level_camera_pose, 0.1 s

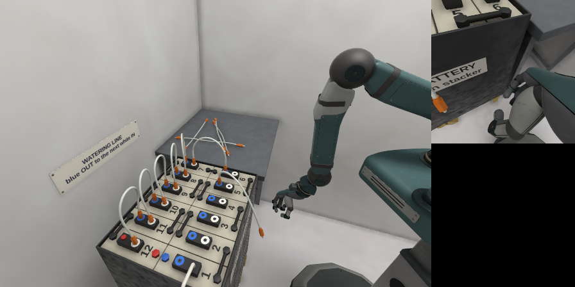R 250 692 536, -30 83 -48, -27 41 87, 16, tips 18 25 106, 17 69 108, 7 44 74. Base. Camera 1479, 0 54 84, 100 1 0
R563673384470583452473541587016t500500500i500500500m500500500 B500500500

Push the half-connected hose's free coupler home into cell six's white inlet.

R558674378457577452471538588016
